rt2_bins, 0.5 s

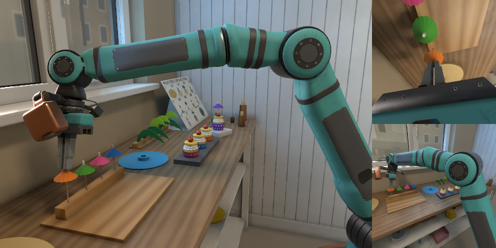R 691 581 137, -9 25 -97, -95 -32 0, 5. Camera 87 903 373, 58 -78 -23, -80 -60 -2

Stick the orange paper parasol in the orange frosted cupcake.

0 130 82 189 127 127 128 239
